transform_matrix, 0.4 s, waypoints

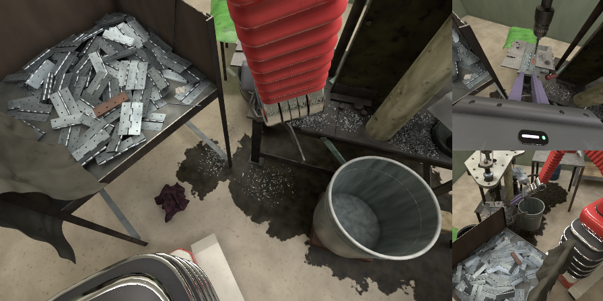R 451 -543 723, 67 -40 -62, -53 -85 -2, 20. Camera 104 -286 1147, 44 -15 -89, -44 -89 -7
matrix: 0.519 -0.526 0.674 0.451 -0.343 -0.850 -0.399 -0.543 0.783 -0.024 -0.622 0.723; gripper: 0.020

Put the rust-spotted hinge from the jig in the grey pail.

matrix: 0.542 -0.574 0.613 0.492 -0.375 -0.819 -0.435 -0.573 0.752 0.006 -0.659 0.690
